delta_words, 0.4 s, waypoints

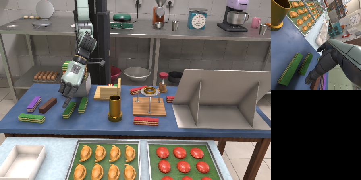R -286 521 879, -36 93 3, -8 0 -100, 82, tips 20 -13 148, 20 123 149, 8 52 89, -13 49 79. Base. Camera 602, 2 47 88, 100 -3 0

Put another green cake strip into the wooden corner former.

R left 5 down 50 near 1 tipaway 0 open 1t500501500i500502499m500500499r500500499
